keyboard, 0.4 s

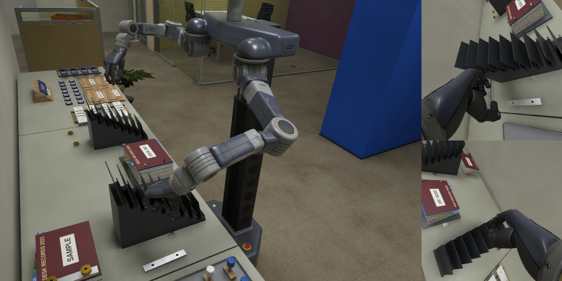R -393 478 1357, 0 100 0, -45 0 -90, 15, tips 19 56 117, 22 86 128, 4 86 125, -10 38 58, -21 38 54. L -96 614 642, -9 98 -16, 81 -2 -59, 21, tips 17 -22 106, 17 -71 107, 6 -44 74, -10 -40 65, -21 -39 60. Base. Camera 795, 3 49 87, 100 -6 0

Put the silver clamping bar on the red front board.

L> d3 f89 s11 k5 e7 j6 x2 thumb 0 1 0 middle 0 0 1
